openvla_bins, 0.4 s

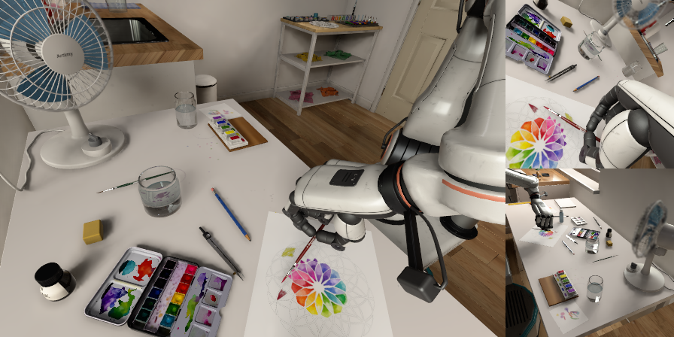R 119 125 465, 7 65 76, -79 -42 44, 0, tips 24 56 155, 27 77 156, 9 64 89, -15 61 80, -31 57 74. Base. Camera 436, 7 -77 -63

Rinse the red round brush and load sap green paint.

105 91 124 141 132 120 0 128 128 128 128 128 128 128 128 128 128 128 128 128 128 128 128 128 128
